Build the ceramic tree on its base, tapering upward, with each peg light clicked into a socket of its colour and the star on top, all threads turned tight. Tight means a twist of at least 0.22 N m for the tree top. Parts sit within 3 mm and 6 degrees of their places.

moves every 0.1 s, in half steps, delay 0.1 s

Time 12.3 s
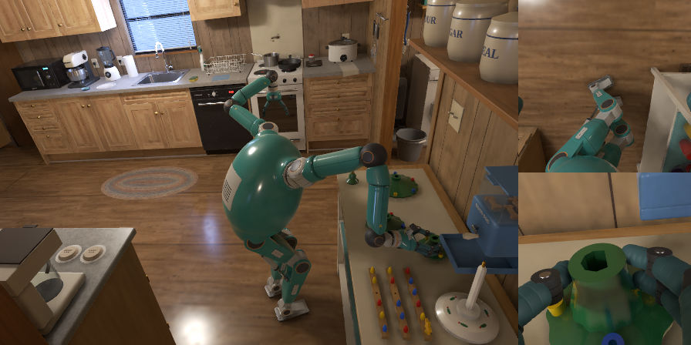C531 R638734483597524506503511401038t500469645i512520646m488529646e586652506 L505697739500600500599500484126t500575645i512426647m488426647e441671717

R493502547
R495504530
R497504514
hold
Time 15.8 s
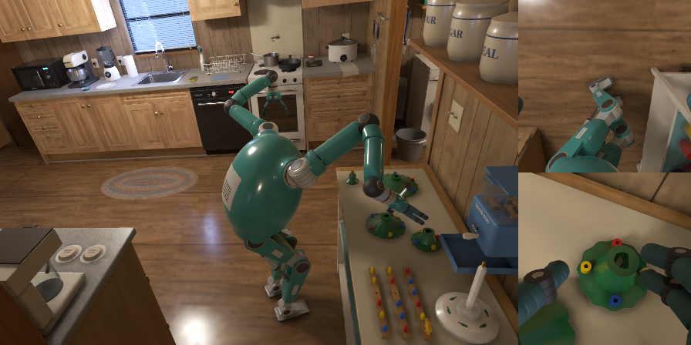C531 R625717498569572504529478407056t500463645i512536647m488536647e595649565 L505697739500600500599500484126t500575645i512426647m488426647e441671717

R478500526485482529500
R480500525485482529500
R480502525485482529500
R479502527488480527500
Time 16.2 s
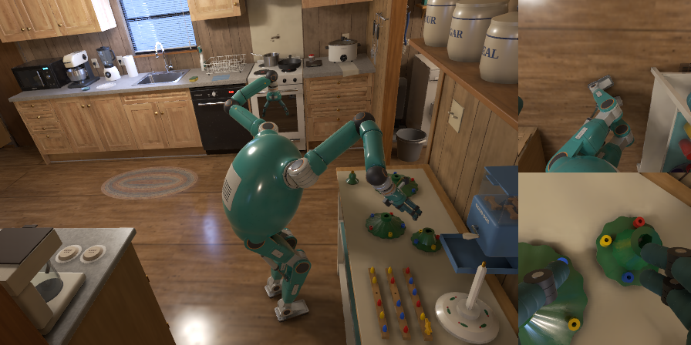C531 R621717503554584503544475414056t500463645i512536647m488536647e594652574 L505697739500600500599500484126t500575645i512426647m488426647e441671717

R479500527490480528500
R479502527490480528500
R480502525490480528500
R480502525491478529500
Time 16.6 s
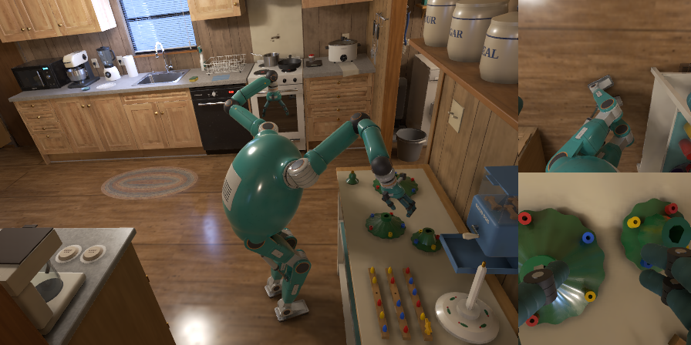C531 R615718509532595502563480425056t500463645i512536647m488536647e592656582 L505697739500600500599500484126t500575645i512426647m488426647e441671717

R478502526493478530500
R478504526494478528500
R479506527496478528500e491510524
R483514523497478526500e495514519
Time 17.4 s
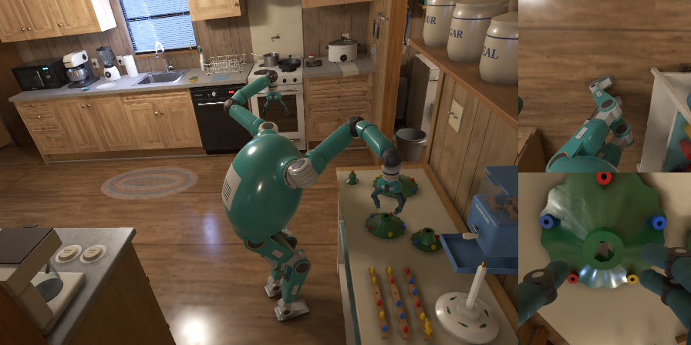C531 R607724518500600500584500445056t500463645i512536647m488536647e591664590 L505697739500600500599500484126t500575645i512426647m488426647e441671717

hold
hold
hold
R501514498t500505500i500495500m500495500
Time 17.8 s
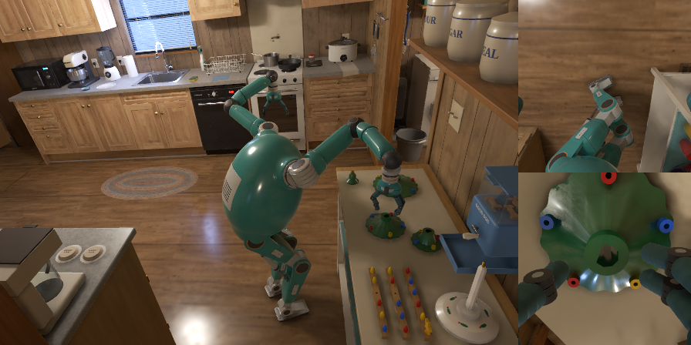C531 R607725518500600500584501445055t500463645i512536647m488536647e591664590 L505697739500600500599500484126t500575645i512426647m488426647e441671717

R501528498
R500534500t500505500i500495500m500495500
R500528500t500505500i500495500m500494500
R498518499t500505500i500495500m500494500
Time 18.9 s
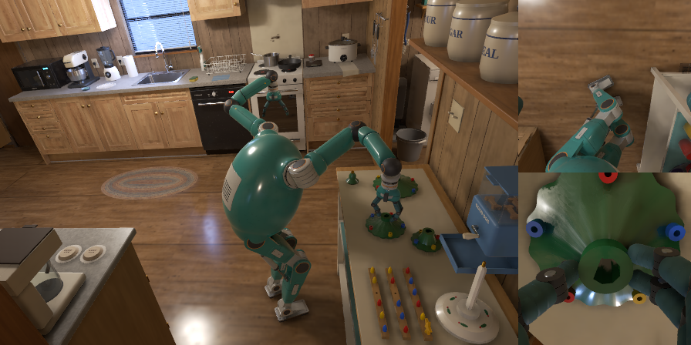C531 R606733517499600500584501445034t500474645i512525646m488525646e593669590 L505697739500600500599500484126t500575645i512426647m488426647e441671717

R500494500t500516495i500488497
R502488501
R502472505t500517494i500487496m500486496e490480503
R505460515t500520493i500485495m500484495e482474513
R517464547t500522492i500483495m500482495e470488536
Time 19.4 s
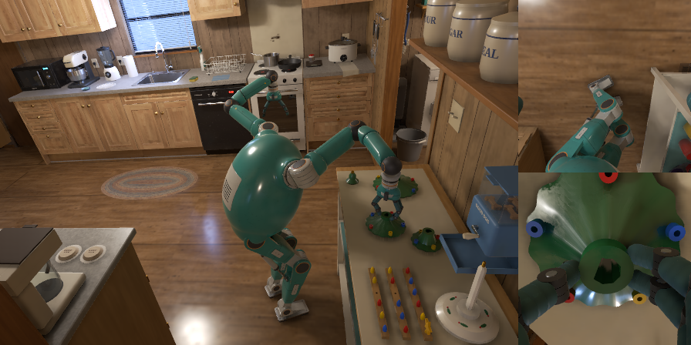C531 R607728519499600500584501445034t500474645i512525646m488525646e591666591 L505697739500600500599500484126t500575645i512426647m488426647e441671717

R528480579t500523491m500481494e458512561
R532496593499500502500e455524564
R531502584e460520549
R520510554e473514533
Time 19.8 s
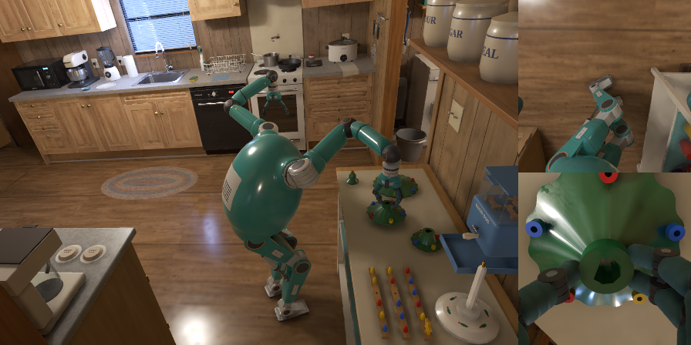C531 R612726534499600499584501445033t500475645i512525646m488524647e582669604 L505697739500600500599500484126t500575645i512426647m488426647e441671717

R507516526
R504510508
R501504503
hold
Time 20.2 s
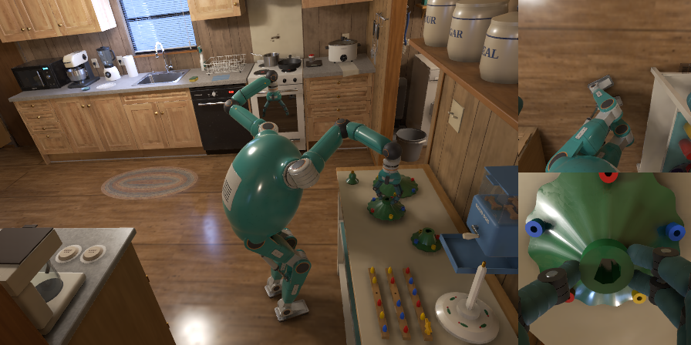C531 R614729540499600500584501445033t500475645i512525646m488525647e581671606 L505697739500600500599500484126t500575645i512426647m488426647e441671717

hold
R500504500
R501510498
R501512498
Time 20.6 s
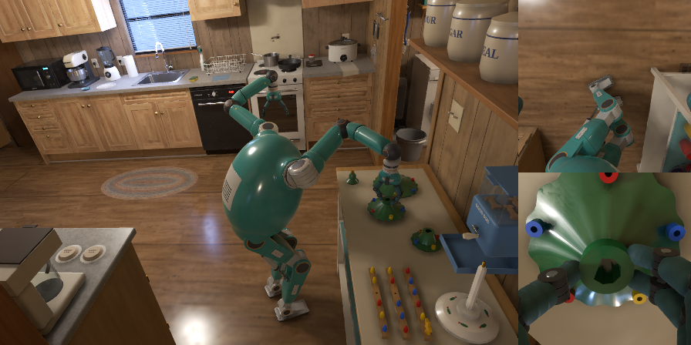C531 R614731540499600500584501445033t500475645i512525646m488525647e581672606 L505697739500600500599500484126t500575645i512426647m488426647e441671717

R500512500
R500510500
R500508500
hold
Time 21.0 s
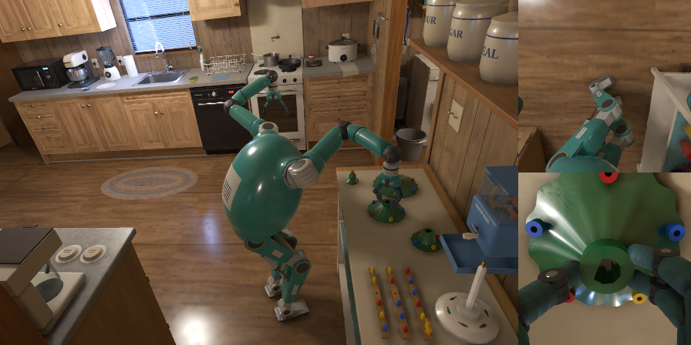C531 R614733540499600500584501445033t500475645i512525646m488524647e581674606 L505697739500600500599500484126t500575645i512426647m488426647e441671717

hold
Rt500517494i500487496m500486496
Rt500506498i500495499m500495499
R500498500t500499500i500501500m500501500
R500496500t500498500i500502500m500502500
R500484500t500498500i500503500m500503500
R500470500t500497500i500504500m500504500
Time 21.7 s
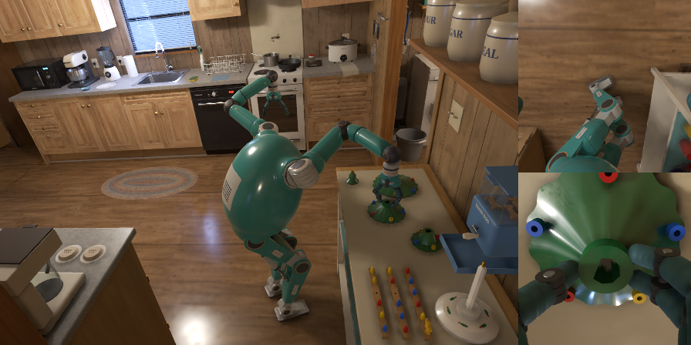C531 R614732540499600500584501445038t500472645i512527647m488527647e581673606 L505697739500600500599500484126t500575645i512426647m488426647e441671717

R500446500t500491500i500509500m500509500
R500424500t500492500e488450491
R500406500
R500396500
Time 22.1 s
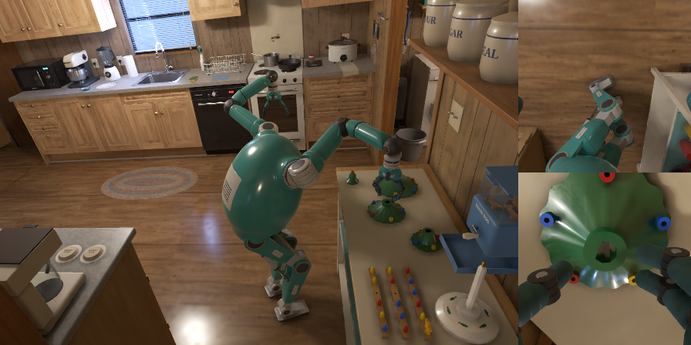C531 R615716540499600500584501445054t500464645i512535646m488535647e579664604 L505697739500600500599500484126t500575645i512426647m488426647e441671717

R500396500
R500396500e486444480
R500396500e486442475
R500394500e486446474
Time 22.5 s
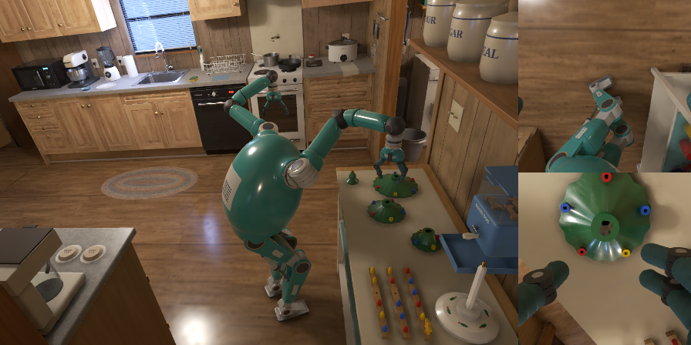C531 R615693540499600500584501445056t500463645i512536646m488536647e576652600 L505697739500600500599500484126t500575645i512426647m488426647e441671717

R500404500e491454473
R500416500e493460474
R500440500e495470479
R500464500
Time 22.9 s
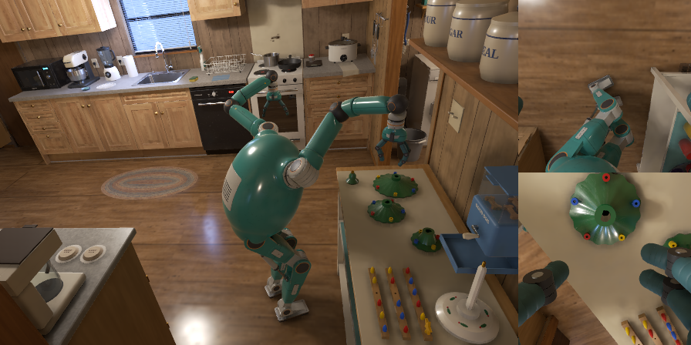C531 R615676540499600500584501445056t500463645i512536646m488536647e574644595 L505697739500600500599500484126t500575645i512426647m488426647e441671717

R500484500
R500496500
hold
hold
R500494500e518514498 L498494499e494478487
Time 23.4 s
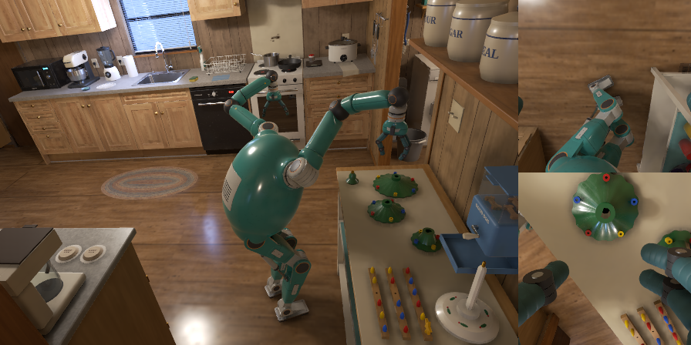C531 R615673540499600500584501445056t500463645i512536646m488536647e574643594 L505697739500600500599500484126t500575645i512426647m488426647e441671717

R498478499501500498500e529518496 L498478499e487432467
R497460497e517492494 L498460499503500499500e484398456
R495446496501500498500e499462491 L498448499e486390456
R496444499e491452490 L498446499501500498500e492396463
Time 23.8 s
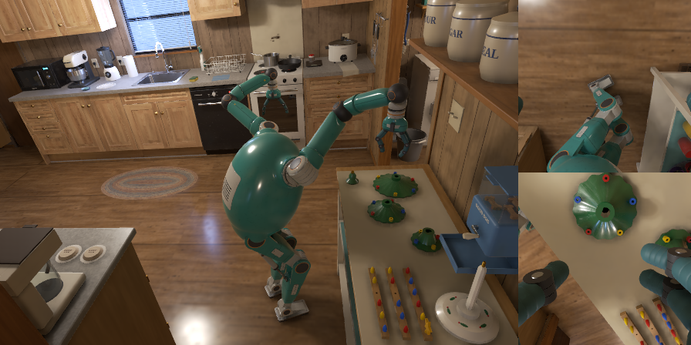C531 R614666540500600500584500445056t500463645i512536646m488536647e577641593 L505690739501600501599499484126t500575645i512426647m488426647e438652710

R499454502e490456492 L500454500e497408473
R506470502e491464495 L502468501e498416482
R507490503499500502500e494476500 L504486501499500502500e502428488
R507504503 L504500501e507456492
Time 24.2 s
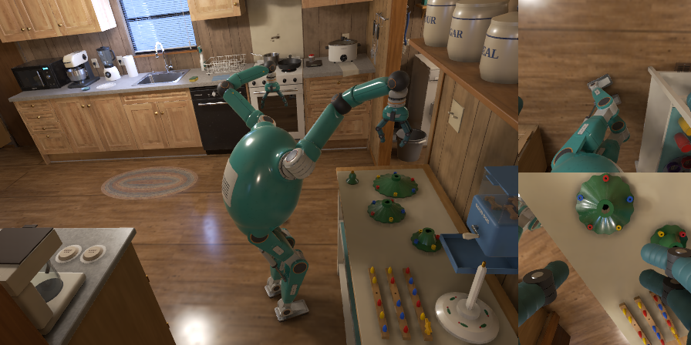C531 R614657540500600500584500445056t500463645i512536646m488536647e575633592 L505681739501600500599499484126t500575645i512426647m488426647e438634705

R504510501501500503500 Le508486496
hold
R498494499
L498498499500500500500
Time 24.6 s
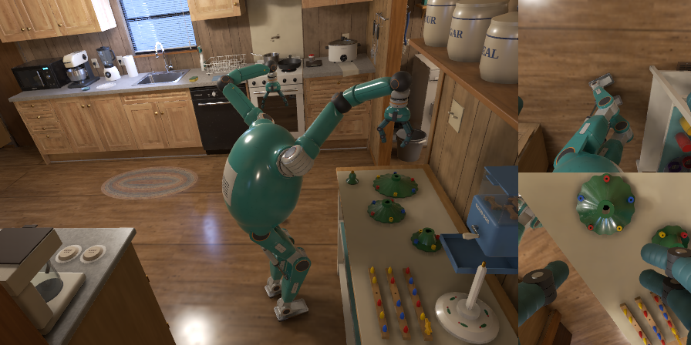C531 R615658540499600500584501445056t500463645i512536646m488536647e575633592 L505682739500600500599500484126t500575645i512426647m488426647e439632705

B499499501
B496495505
B491489510
B485484515
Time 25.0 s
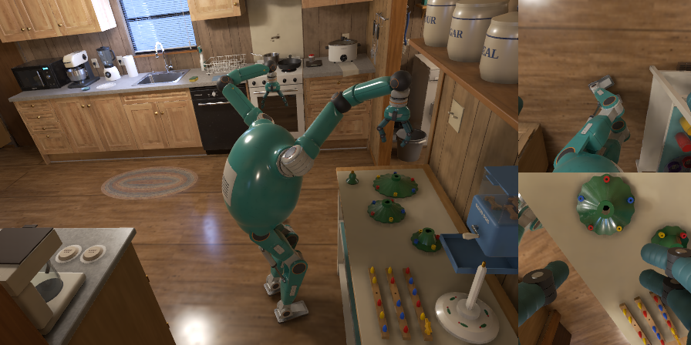C531 R615658540499600500584501446056t500463645i512536646m488536647e574633590 L503683738500600500599500485126t500575645i512426647m488426647e436632701

B481479520
B477474524
B474470528
B472467531
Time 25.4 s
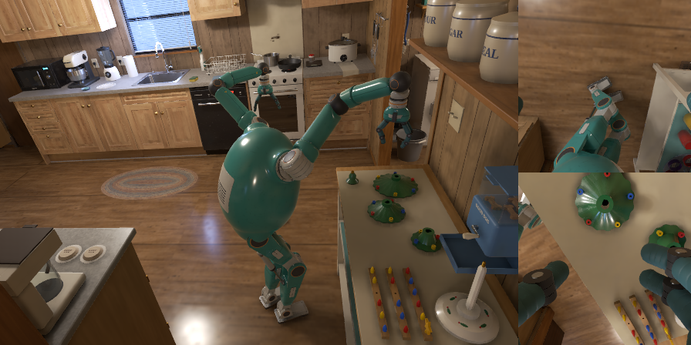C531 R613658535499600500588501452056t500463645i512536646m488536647e569633583 L487682724500600500600500492126t500575645i512426647m488426647e423632684

B470465533
B469464534
B468463535
R500500500 B468463535
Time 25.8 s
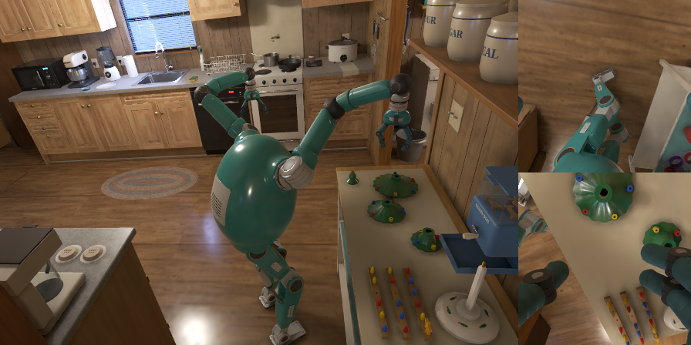C531 R611658530499600500592501460056t500463645i512536646m488536647e562633572 L468682707500600500600500501126t500575645i512426647m488426647e407632658

B469463534
B471466532
B473469529
B476473526
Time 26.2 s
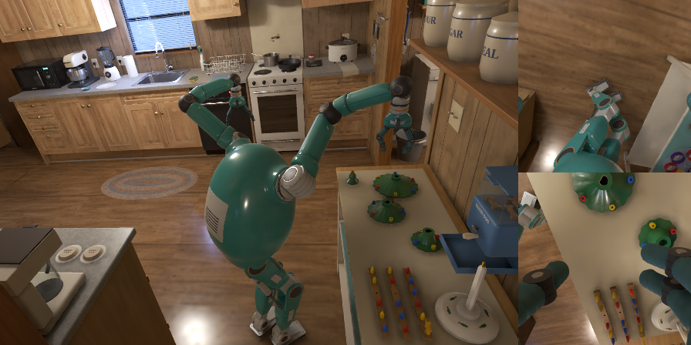C531 R610658523499600500595501470056t500463645i512536646m488536647e557633561 L450682684500600500599500511126t500575645i512426647m488426647e394632631

B480477522
B484481517
B488486513
B493492508
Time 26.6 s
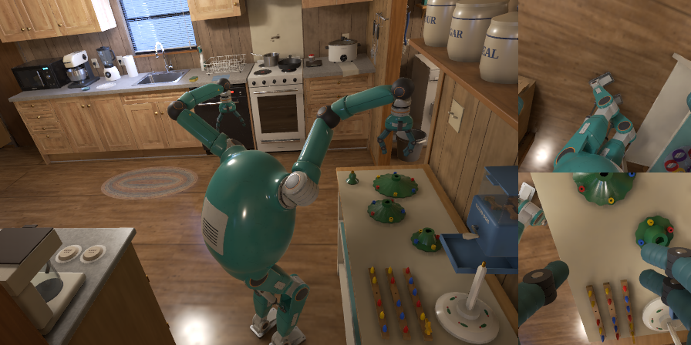C531 R609658519499600500597501476056t500463645i512536646m488536647e555633554 L440682670500600500598500517126t500575645i512426647m488426647e388632615

hold
hold
hold
hold
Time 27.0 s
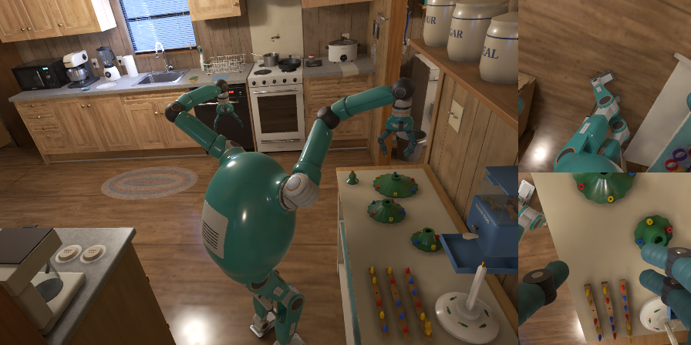C531 R609658519499600500597501477056t500463645i512536646m488536647e554633554 L439682669500600500598500518126t500575645i512426647m488426647e388632614

hold
R500490494t500505500i500495500m500495500
R500482483t500506499m500495499e500474483
R500488453500498500500t500502500i500497500m500497500e493456472
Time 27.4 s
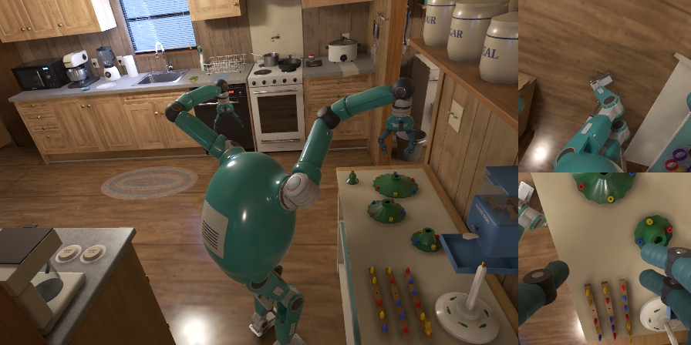C531 R609657518499600500597501477052t500465645i512534647m488534647e554631553 L439682669500600500598500518126t500575645i512426647m488426647e388632614

R501502423500496500500t500506499i500496499m500495499e506460466
R501514400t500513497i500490498m500490498e523472462
R502518392500498500500t500503500i500497500m500497500e533478457
R503520390500496500500t500495502i500502501m500503501e537480452
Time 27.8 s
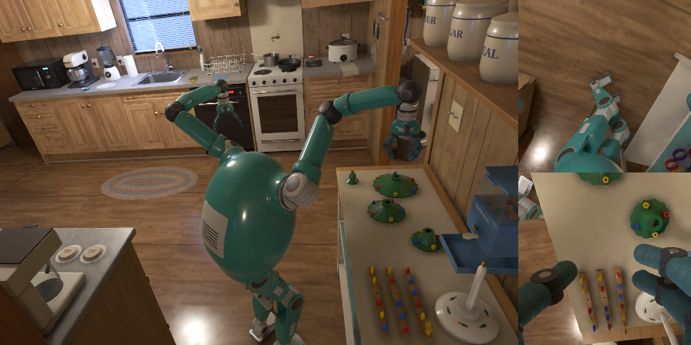C531 R610658498498600501598502479033t500475643i512526645m488525645e558624544 L439682669500600500598500518126t500575645i512426647m488426647e388632614

R502518392i500505501e537478446
R501520389498496499500t500496501e540480438
R503518390e539484436
R508518392498498499500e541484425
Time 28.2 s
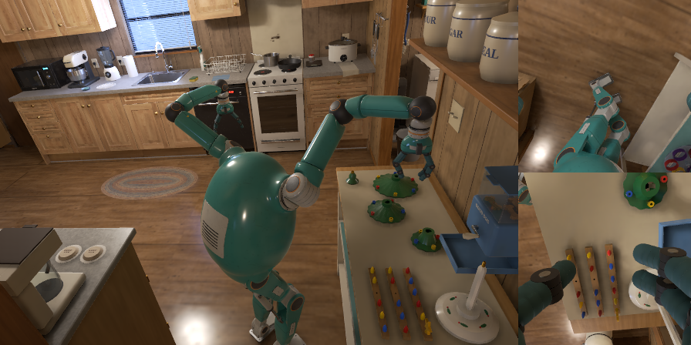C531 R610661477499600501598501481045t500468646i512530646m488530647e567619531 L439682669500600500598500518126t500575645i512426647m488426647e388632614

R514520394498496499500e548496424
R518520394
R525520394500498500500
R533520395500496500500
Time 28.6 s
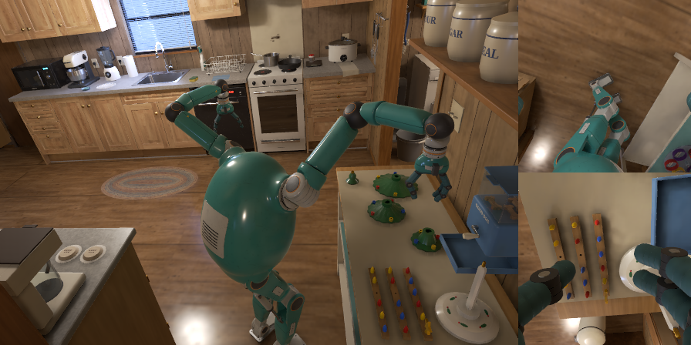C531 R614665454499600501599501483045t500468646i512531646m488530647e577619512 L439682669500600500598500518126t500575645i512426647m488426647e388632614

R538520399
R542520398498498499500e526516395
R545520402498496499500
R547518402
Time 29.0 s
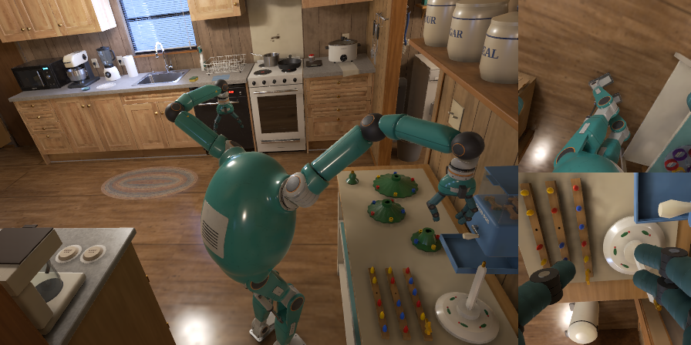C531 R622669431498600501599502486045t500468646i512531646m488530647e584623489 L439682669500600500598500518126t500575645i512426647m488426647e388632614

R546520404501498498500
R540530415501498498500e497544382
R535538428499496497500e492548395
R522534459
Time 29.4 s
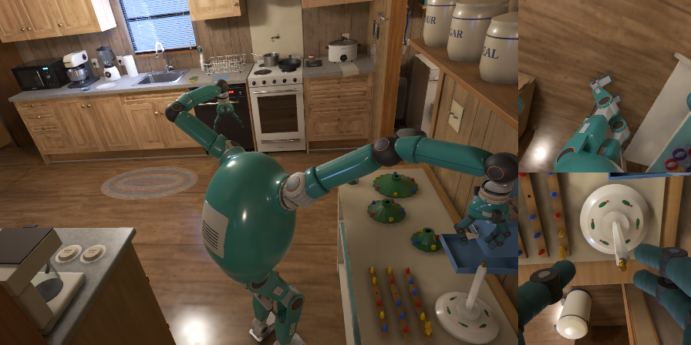C531 R632675412498600501599502488045t500468646i512531646m488530647e584634463 L439682669500600500598500518126t500575645i512426647m488426647e388632614

R508528484
R503514499
hold
hold
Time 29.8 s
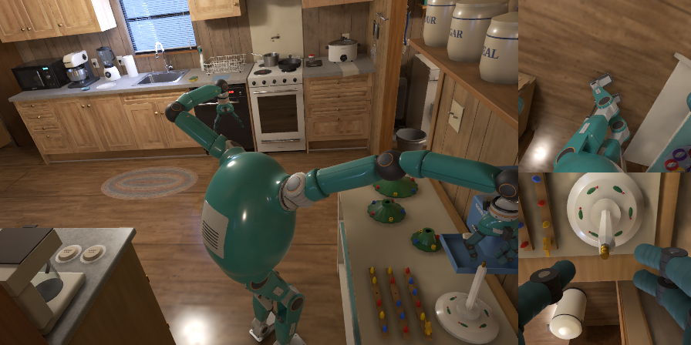C531 R634680408499600500599501489045t500468646i512531646m488530647e585636462 L439682669500600500598500518126t500575645i512426647m488426647e388632614

hold
R500518500t500505500i500495500m500495500
R500538500500502500500
R500552500t500505500m500495500
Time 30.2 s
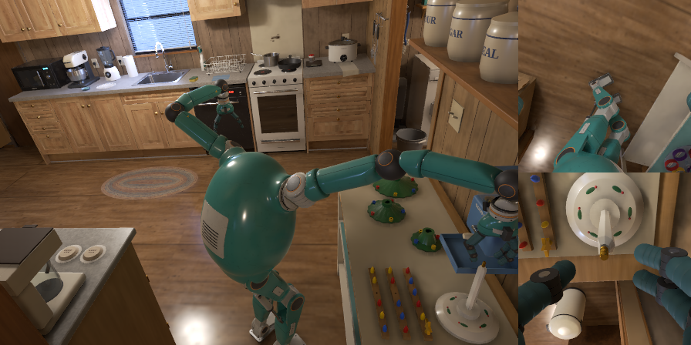C531 R633683408499600500599501489041t500470646i512529646m488528647e586636463 L439682669500600500598500518126t500575645i512426647m488426647e388632614

R500560500t500505500i500495500m500495500
R500564500t500505500m500495500
R500558500t500505500i500496500m500495500
R500546500t500505500i500496500m500495500
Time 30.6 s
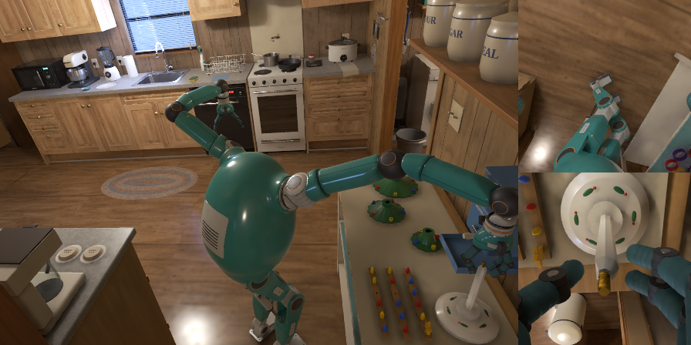C531 R634696408499600501599501488029t500477646i512523646m488522647e589640467 L439682669500600500598500518126t500575645i512426647m488426647e388632614

R500534500t500505500i500496500m500495500
R500522500t500505500i500496500m500495500
R500514500t500505500i500496500m500495500
Rt500505500i500496500m500495500
